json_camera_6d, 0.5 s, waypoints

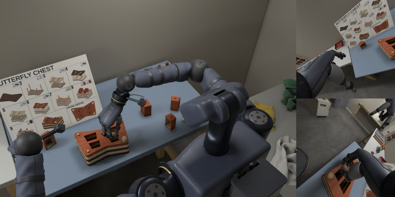R -139 141 1289, 3 71 70, -67 53 -51, 13, tips 15 32 124, 24 61 126, 6 60 125, -10 43 56, -22 42 51. L -383 199 1064, -1 71 71, 66 54 -53, 96, tips 15 13 123, 24 -105 124, 6 -106 126, -10 -40 66, -21 -39 59. Base. Camera 1147, 1 -71 -71
{"right": {"position": [-0.139, 0.141, 1.289], "rotation": [0.738, 0.460, -0.494, -0.675, 0.531, -0.513], "gripper": 0.013, "thumb": [0.015, 0.032, 0.124], "index": [0.024, 0.061, 0.126], "middle": [0.006, 0.060, 0.125], "ring": [-0.010, 0.043, 0.056], "little": [-0.022, 0.042, 0.051]}, "left": {"position": [-0.383, 0.199, 1.064], "rotation": [0.755, -0.458, 0.469, 0.656, 0.541, -0.527], "gripper": 0.096, "thumb": [0.015, 0.013, 0.123], "index": [0.024, -0.105, 0.124], "middle": [0.006, -0.106, 0.126], "ring": [-0.010, -0.040, 0.066], "little": [-0.021, -0.039, 0.059]}, "base": [0.000, 0.000, 0.000]}

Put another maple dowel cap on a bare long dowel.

{"right": {"position": [-0.233, 0.180, 1.263], "rotation": [0.602, 0.545, -0.583, -0.798, 0.431, -0.420], "gripper": 0.001, "thumb": [0.016, 0.043, 0.121], "index": [0.023, 0.055, 0.124], "middle": [0.006, 0.055, 0.123], "ring": [-0.011, 0.042, 0.057], "little": [-0.021, 0.041, 0.052]}, "left": {"position": [-0.383, 0.200, 1.064], "rotation": [0.757, -0.453, 0.471, 0.653, 0.540, -0.531], "gripper": 0.096, "thumb": [0.015, 0.012, 0.122], "index": [0.024, -0.105, 0.125], "middle": [0.006, -0.106, 0.125], "ring": [-0.010, -0.040, 0.066], "little": [-0.021, -0.039, 0.059]}, "base": [0.000, 0.000, 0.000]}
